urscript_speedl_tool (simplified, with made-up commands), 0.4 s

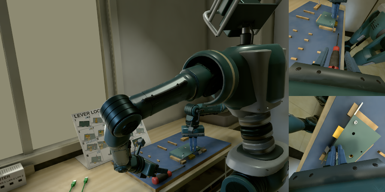R 222 495 1036, 0 100 1, -100 0 8, 7. L 34 473 821, 67 49 56, 64 0 -77, 50. Base. Camera 550, -1 19 98, 100 7 0

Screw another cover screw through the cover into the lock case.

right: speedl(in_tool([-0.001, 0.000, 0.000, 0.00, 0.00, 0.48]), a=5)
right: rq_move(255)
left: speedl(in_tool([0.000, 0.000, 0.000, 0.00, 0.00, 0.00]), a=5)
left: rq_move(140)
set_base([0.000, 0.000, 0.000])
